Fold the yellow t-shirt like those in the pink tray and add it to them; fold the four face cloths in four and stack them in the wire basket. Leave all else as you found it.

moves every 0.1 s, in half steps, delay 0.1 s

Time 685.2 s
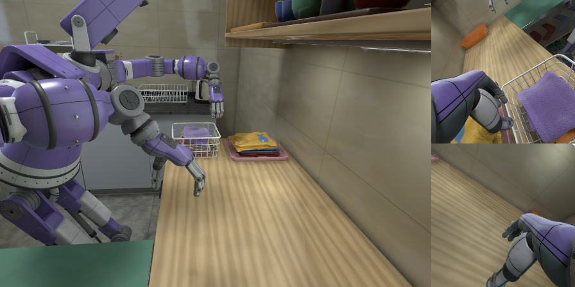C523 R480582378500600500600500500083t515498624i521595625m504596626r488596622e401531325 L502586548497599510476490597030t515476624i521431625m504431625r488431622e427534569

L559504489
L547502494
L532502495e530496475
L517502498e517494486
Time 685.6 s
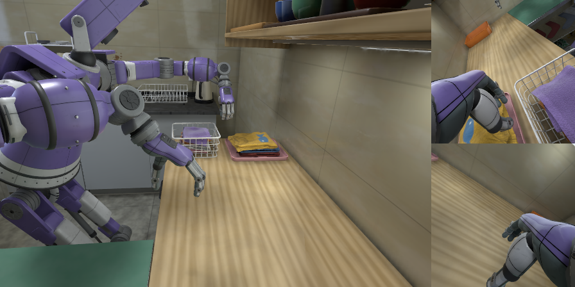C523 R480582378500600500600500500083t515498624i521595625m504596626r488596622e401531325 L514587546497599510476490597030t515476624i521431625m504431625r488431622e440534561

hold
L500500500
hold
Lt500503500i500497500m500497500r500497500
L494500499500496500500
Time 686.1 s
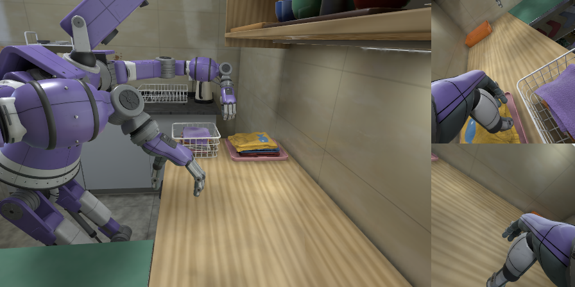C523 R480582378500600500600500500083t515498624i521595625m504596626r488596622e401531325 L515587546498599510476490597030t515476624i521431625m504431625r488431622e442534559

L488500498500492500500
L483500498500488500500
L480500496500484500500
L476500494500482500500
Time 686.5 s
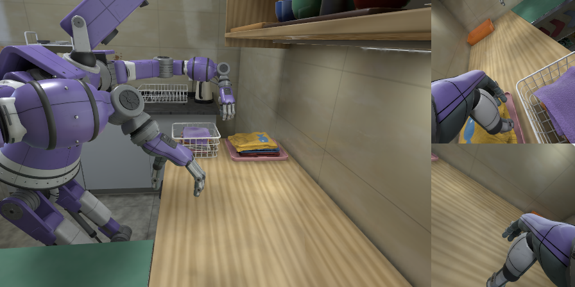C523 R480582378500600500600500500083t515498624i521595625m504596626r488596622e401531325 L513587546497599510471490595035t515478624i521428625m504428625r488428622e438534562

L473500492500478500500
L467500493500474500500
L464500491499472502500
L462502491499470502500
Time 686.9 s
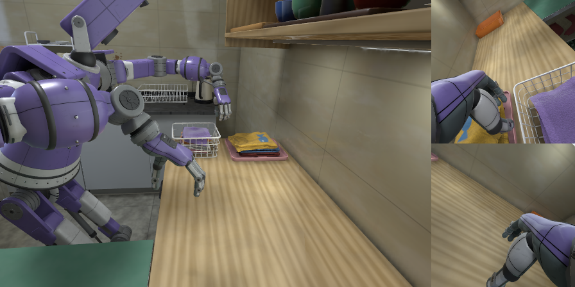C523 R480582378500600500600500500083t515498624i521595625m504596626r488596622e401531325 L506587544495599510454489588036t515479624i521428625m504428625r488428622e426533569

L462502491500470500500
L462502491500468500500
L462502491500466500500
L462502491500468500500
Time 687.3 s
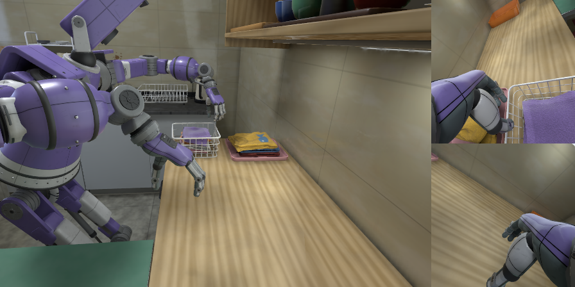C523 R480582378500600500600500500083t515498624i521595625m504596626r488596622e401531325 L499588542493599509437489577036t515479624i521428625m504428625r488428622e417533573

L462502491499468502500
L464504491499466502500
L465504492500466500500
L465504492501466503500
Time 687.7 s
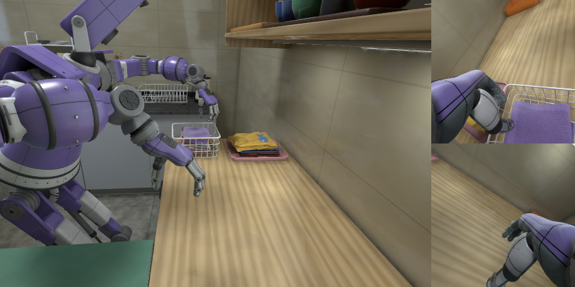C523 R480582378500600500600500500083t515498624i521595625m504596626r488596622e401531325 L491588540491599507420489559036t515479624i521428625m504428625r488428622e407534576

L466502491501468503500
L465504492501466503500
L464504491499466502500
L464506491499466502500
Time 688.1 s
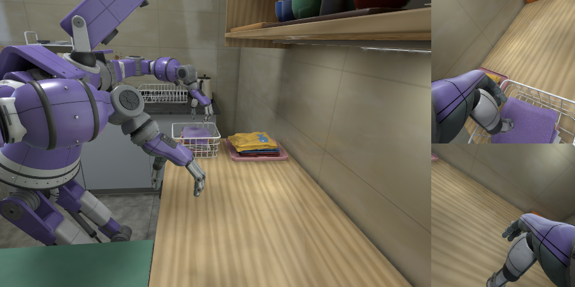C523 R480582378500600500600500500083t515498624i521595625m504596626r488596622e401531325 L482589538488599505407487535036t515479624i521428625m504428625r488428622e398535577

L464506491501468503500
L465508492500468504500
L468508492498468504500
L472510494501466503500
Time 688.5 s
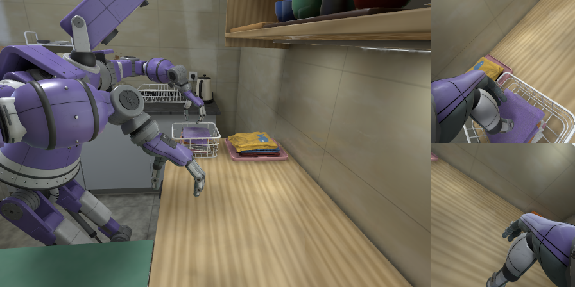C523 R480582378500600500600500500083t515498624i521595625m504596626r488596622e401531325 L475590536486599502402486515036t515479624i521428625m504428625r488428622e394536577

L475510495501466503500
L481510497501468503500
L486512497499472502500
L492514498499476502500
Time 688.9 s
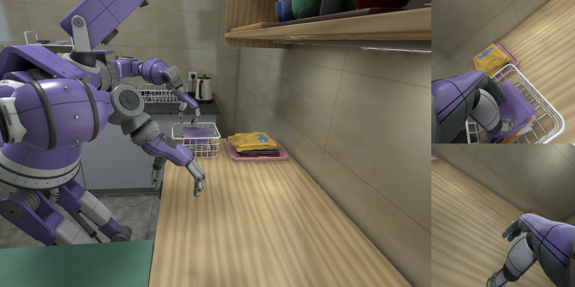C523 R480582378500600500600500500083t515498624i521595625m504596626r488596622e401531325 L470593535484599498402484488036t515479624i521428625m504428625r488428622e392536577

L496516498501480503500
L498520499
L500526500500496500500
L500526500
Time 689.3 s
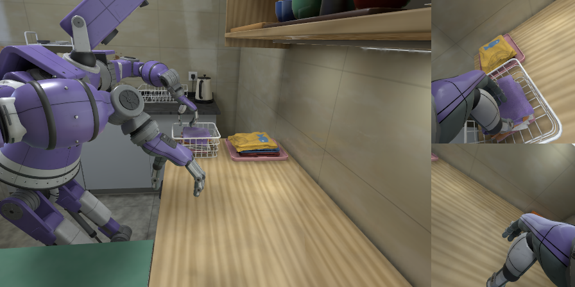C523 R480582378500600500600500500083t515498624i521595625m504596626r488596622e401531325 L469596535483599496404483477036t515479624i521428625m504428625r488428622e393537577

L500518500
L500510500
L500504500
hold
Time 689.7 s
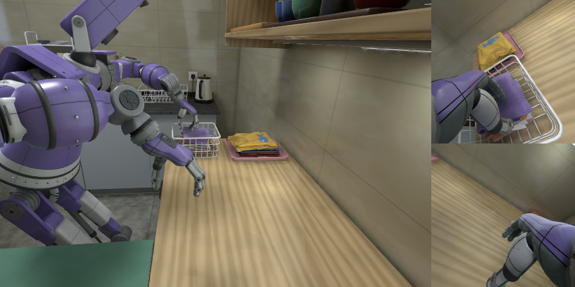C523 R480582378500600500600500500083t515498624i521595625m504596626r488596622e401531325 L469600535484599496404483476036t515479624i521428625m504428625r488428622e394537577

hold
L498506499
L496512500
L496516500
L496518500
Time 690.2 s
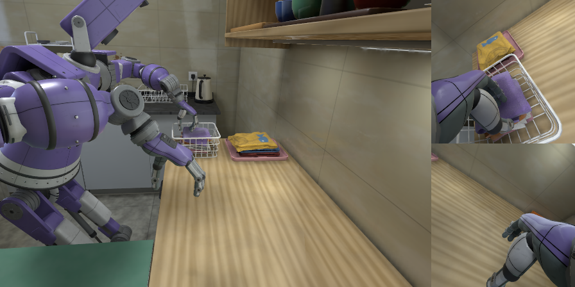C523 R480582378500600500600500500083t515498624i521595625m504596626r488596622e401531325 L468601535484599496404483476036t515479624i521428625m504428625r488428622e394537577

L498522499
L498522499
L500518500
L500514500
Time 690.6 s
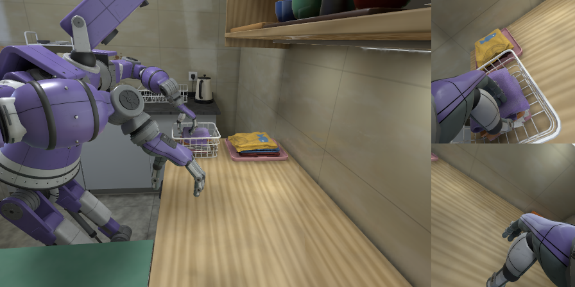C523 R480582378500600500600500500083t515498624i521595625m504596626r488596622e401531325 L468606534484599496404483476035t515479624i521428625m504428625r488428622e394538577

L500510500
Lm500500501
hold
hold
